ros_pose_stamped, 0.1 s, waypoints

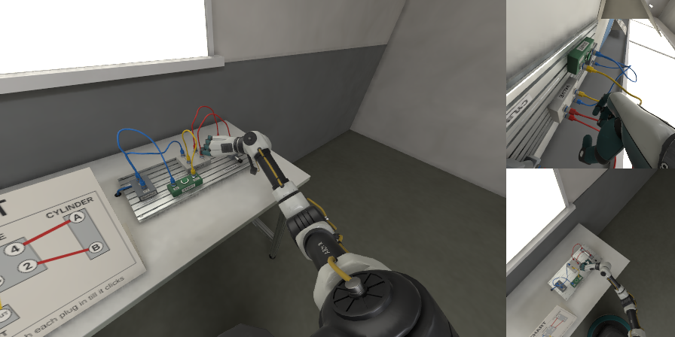R 697 -385 117, 94 -12 -33, 13 99 2, 25, tips 16 19 107, 16 75 108, 6 44 74, -10 40 66, -21 39 60. Base. Head -41 36. Camera 112 -62 565, 55 -53 -65, -65 -76 7
pose: {position: {x: 0.6969, y: -0.3849, z: 0.1171}, orientation: {x: 0.061, y: 0.814, z: -0.030, w: 0.577}}
gripper: {position: 0.0247}
thumb: {thumb_x: 0.0160, thumb_y: 0.0195, thumb_z: 0.1065}
index: {index_x: 0.0163, index_y: 0.0747, index_z: 0.1077}
middle: {middle_x: 0.0065, middle_y: 0.0437, middle_z: 0.0744}
ring: {ring_x: -0.0096, ring_y: 0.0402, ring_z: 0.0657}
little: {little_x: -0.0214, little_y: 0.0391, little_z: 0.0596}
base: {forward: 0.0000, left: 0.0000, turn_left: 0.000}
head: {pan: -0.715, tilt: 0.620}

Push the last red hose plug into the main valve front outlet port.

pose: {position: {x: 0.6580, y: -0.4200, z: 0.1284}, orientation: {x: 0.047, y: 0.816, z: -0.053, w: 0.574}}
gripper: {position: 0.0291}
thumb: {thumb_x: 0.0155, thumb_y: 0.0155, thumb_z: 0.1075}
index: {index_x: 0.0155, index_y: 0.0782, index_z: 0.1087}
middle: {middle_x: 0.0064, middle_y: 0.0437, middle_z: 0.0741}
ring: {ring_x: -0.0097, ring_y: 0.0402, ring_z: 0.0659}
little: {little_x: -0.0210, little_y: 0.0392, little_z: 0.0592}
base: {forward: 0.0001, left: 0.0000, turn_left: -0.001}
head: {pan: -0.702, tilt: 0.622}
